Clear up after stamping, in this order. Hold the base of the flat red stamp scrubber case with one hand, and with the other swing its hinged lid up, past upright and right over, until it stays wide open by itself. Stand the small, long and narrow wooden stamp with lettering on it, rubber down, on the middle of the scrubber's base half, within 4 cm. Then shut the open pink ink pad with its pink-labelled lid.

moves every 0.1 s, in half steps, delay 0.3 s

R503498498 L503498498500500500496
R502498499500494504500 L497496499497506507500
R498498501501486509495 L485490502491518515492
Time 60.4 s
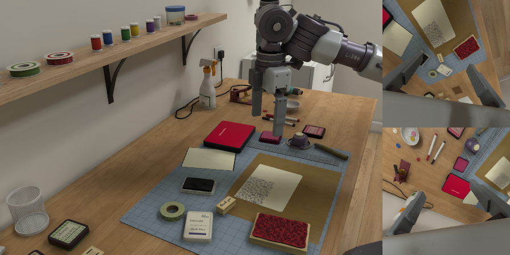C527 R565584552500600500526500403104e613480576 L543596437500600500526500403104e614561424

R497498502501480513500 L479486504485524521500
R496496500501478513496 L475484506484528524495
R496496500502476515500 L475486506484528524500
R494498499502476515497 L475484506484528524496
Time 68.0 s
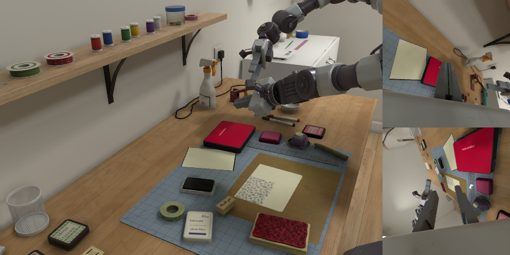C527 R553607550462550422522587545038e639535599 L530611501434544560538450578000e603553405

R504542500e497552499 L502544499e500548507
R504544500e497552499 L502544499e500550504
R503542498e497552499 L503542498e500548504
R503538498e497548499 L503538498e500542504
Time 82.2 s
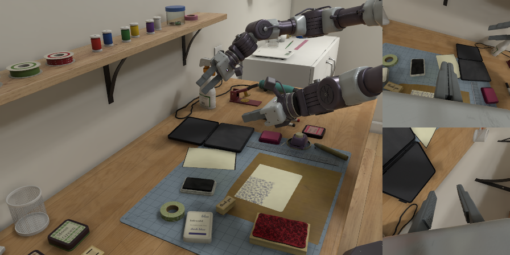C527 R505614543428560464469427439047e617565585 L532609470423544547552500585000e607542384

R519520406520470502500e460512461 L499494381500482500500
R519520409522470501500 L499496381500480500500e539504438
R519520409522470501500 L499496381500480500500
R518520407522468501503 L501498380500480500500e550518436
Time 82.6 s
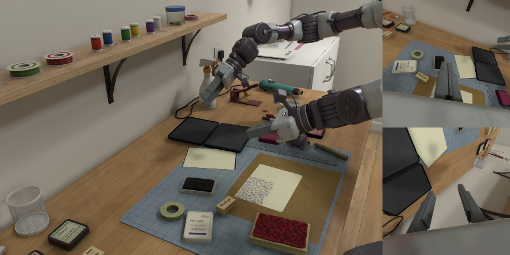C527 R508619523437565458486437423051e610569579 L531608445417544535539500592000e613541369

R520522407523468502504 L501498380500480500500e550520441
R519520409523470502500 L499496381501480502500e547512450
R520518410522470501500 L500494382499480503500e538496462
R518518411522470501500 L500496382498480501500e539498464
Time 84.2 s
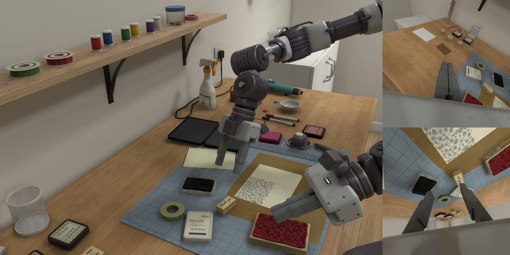C527 R521638447471590467564493424062e580567518 L529607367410544497496500600000e641542339

hold
R500498504500500500500
R502498503
hold
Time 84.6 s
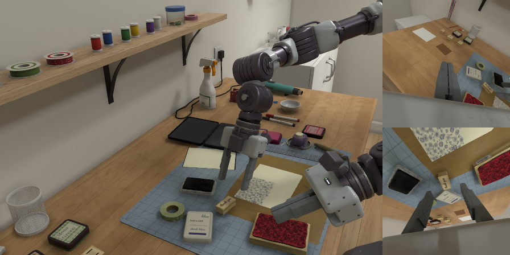C527 R523641436474593473574500432062e579565503 L530607366410544497496500600000e641541339

hold
hold
R503498505 L500498504
hold
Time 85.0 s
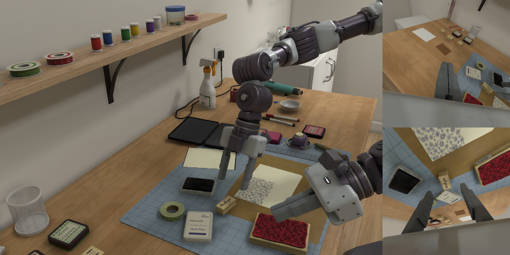C527 R523641436475593473574500433062e579564502 L529607367410544497496500600000e641542339

R505498504
hold
hold
R498522497500500500493
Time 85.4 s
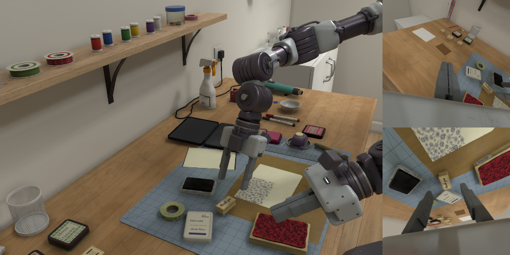C527 R523641437475593473574500433062e579564503 L529607367410544497496500600000e641542339

R491546489500500500486
R489558486
R489556486500502500491
R491548489
R495534491
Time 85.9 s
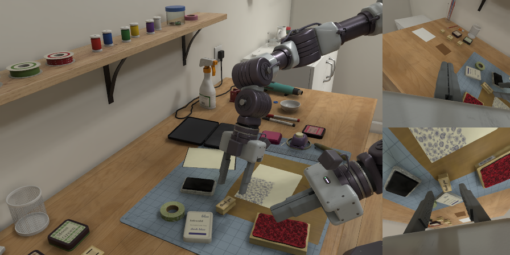C527 R522647435475593473574500433049e581567496 L529607367410544497496500600000e641542339

R501516497
L502496503
hold
R506496506498500501470
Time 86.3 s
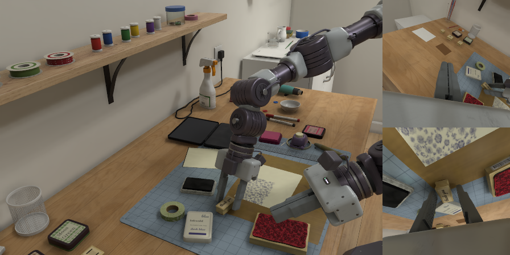C527 R519656432475593473573500432044e585568485 L529607367410544497496500600000e641542339

hold
hold
hold
hold
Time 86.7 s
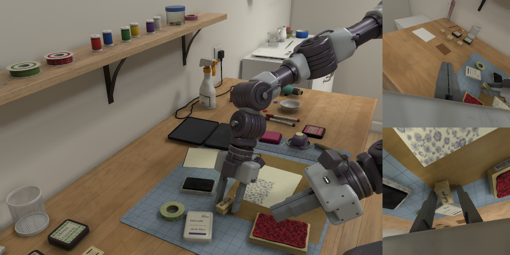C527 R519657432475593473573500432044e585568484 L529607367410544497496500600000e641541339

hold
hold
hold
hold
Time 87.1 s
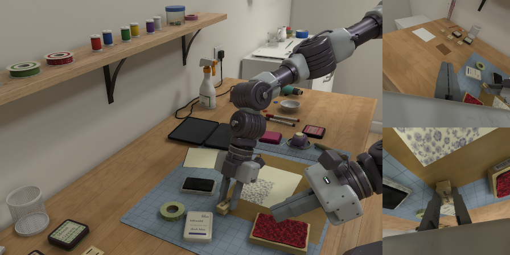C527 R519657432475593473573500432025e585568484 L529607367410544497496500600000e641541339

hold
hold
R507464503
R507430507
R509412530500492500500
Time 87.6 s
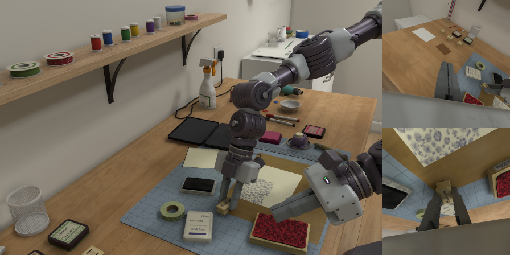C527 R519657432475593473573500432025e585568484 L529607367410544497496500600000e641542339

R513420555500486500500
R515450582499478498500e480480597
R518480602499472498500e487488604
R517498612499468498500e499500604
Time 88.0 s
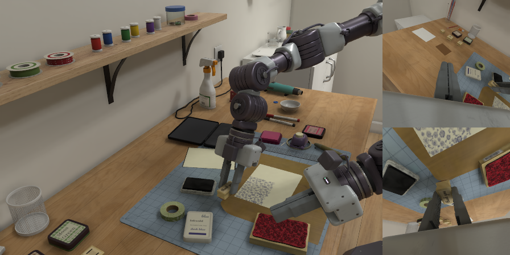C527 R520642437475593472576501436025e580564501 L529607367410544497496500600000e641541339

R518502613499468498500e505502596
R518500613499468498500e508494589
R519502611500468500500
R519500611500470500500
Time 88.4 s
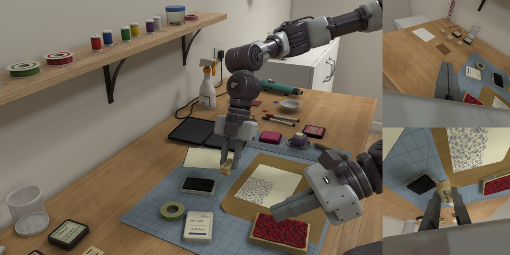C527 R523640459482593467588500453025e579563524 L529607367410544497496500600000e641541339

R519500611502470499500
R520502612502468499500 L503498501
R518502609500470500500
R517500612500470500500
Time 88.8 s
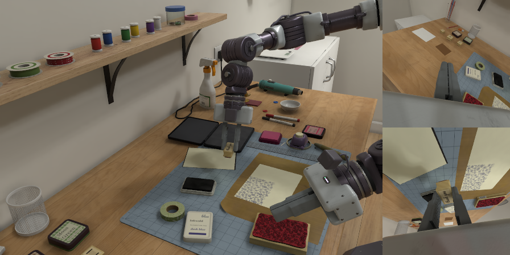C527 R527640482490593464597501474025e582561542 L529607367410544497496500600000e641542339

R518500609500470500500
R518500609500470500500
R518502609502470499500e498474504
R516512603502470499500e491476485
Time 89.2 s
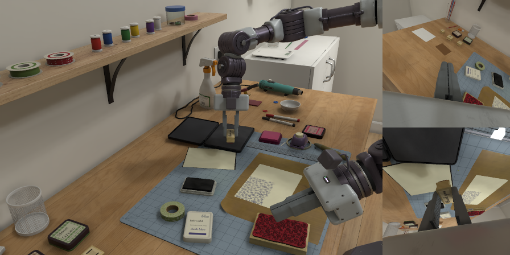C527 R530641503497593463600501494025e585559551 L529607367410544497496500600000e641542339

R516524594500474500500e486488473
R513540563500482500500e484508463
R507548531503490501500e484524456
R505546509503496501500e488532458
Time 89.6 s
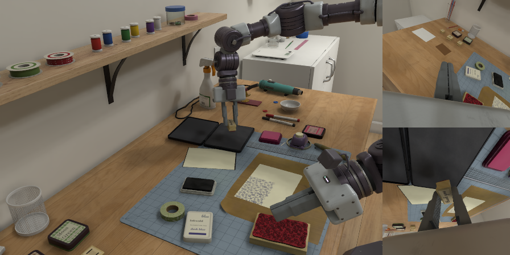C527 R533643525506593463599500515025e586554554 L529607367410544497496500600000e641542339

R506534501501500502519e494532468
R504516500e496520479
Re497508488
hold
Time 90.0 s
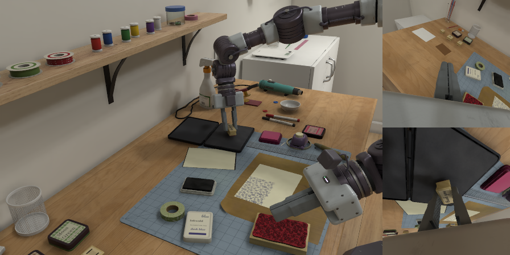C527 R533652532508593463598500522025e584558548 L529607367410544497496500600000e641542339

hold
hold
hold
hold
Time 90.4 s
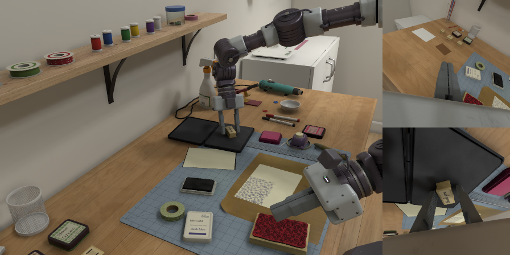C527 R533654532508593463598500522044e584560546 L529607367410544497496500600000e641542339

hold
hold
R509498495
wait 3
R505466497500500500506
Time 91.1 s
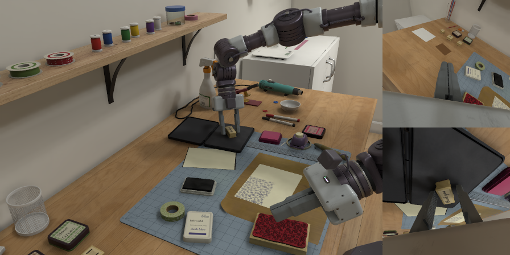C527 R534654531508593464598500522044e584560547 L529607367410544497496500600000e641542339

R511436498500498500515
R530424503503492501500
R557432505507486503513
R581456506509478506500
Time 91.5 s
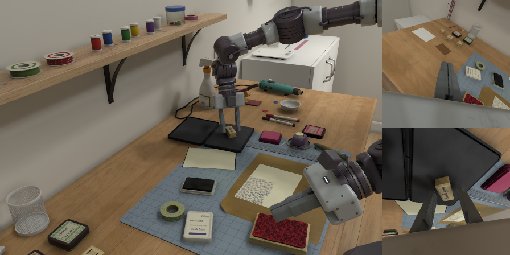C527 R533650531508593463598500522048e584558549 L529607367410544497496500600000e641542339

R598482510510472508506
R605500510510470508500e558490570
R607502509511470507506e552488557
R609502508511468507500
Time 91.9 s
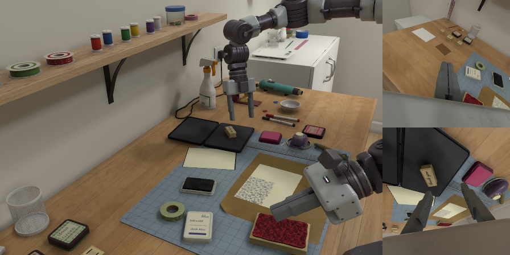C527 R549638533508595471593503536069e597550571 L529607367410544497496500600000e641542339

R606500508511468507506
R605502510511470507500
R605502510511470507506
R605502510511470507500
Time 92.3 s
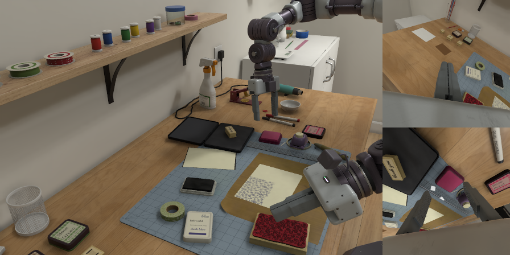C527 R571639535508598481582504556079e609547583 L529607367410544497496500600000e641542339

R604500509511470507506
R604500509511468507500
R601500508511470507504
R588500509510474508500
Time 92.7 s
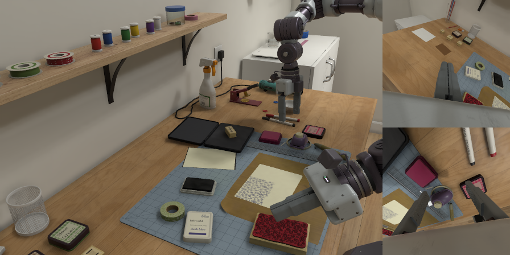C527 R590639537505599490570504571087e616547589 L529607367410544497496500600000e641542339

R572500507509480506500
R544500503504488502500
R517500501502494499500
hold
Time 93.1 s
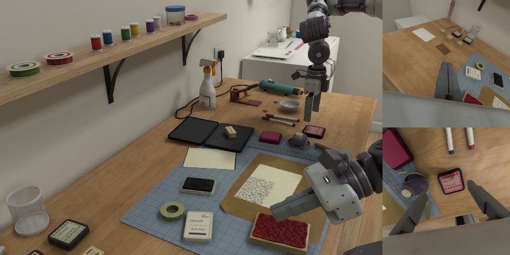C527 R609639539500600498554501584094e623547592 L529607367410544497496500600000e641542339

hold
hold
hold
R500500500
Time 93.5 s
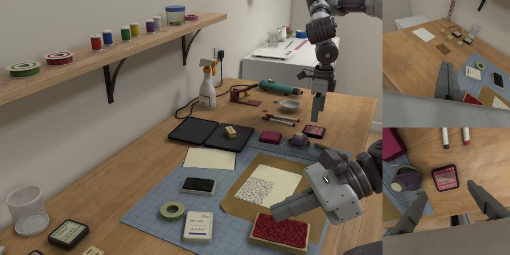C527 R613640539500600500550500587094e623548593 L529607367410544497496500600000e641542339

hold
R500500500
hold
hold
R502524499500502500497
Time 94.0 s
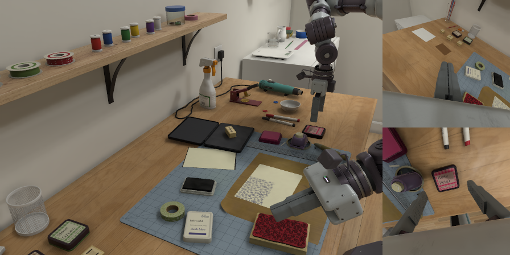C527 R613640539500600500550500587094e623548593 L529607367410544497496500600000e641542339

R502552499500502500495
R503564501e486520490
R503562501
R502550499
R503538501
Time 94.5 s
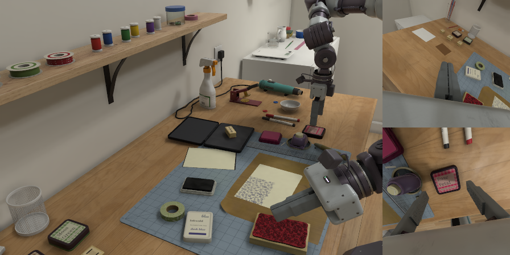C527 R613647539500600500551500586089e621551591 L529607367410544497496500600000e641542339

R503520501
R502506499501500502497
R502498499
R502498499500500500472
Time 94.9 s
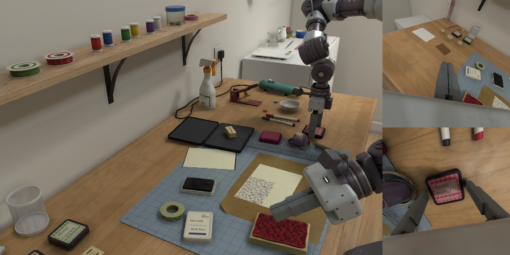C527 R613657539500600500551500586089e620554590 L529607367410544497496500600000e641542339

hold
hold
hold
hold
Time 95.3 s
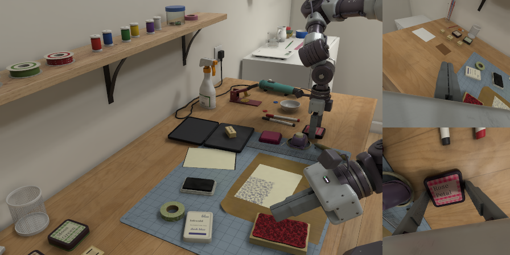C527 R613658539500600500551500586081e620554590 L529607367410544497496500600000e641542339

hold
hold
hold
R503468501
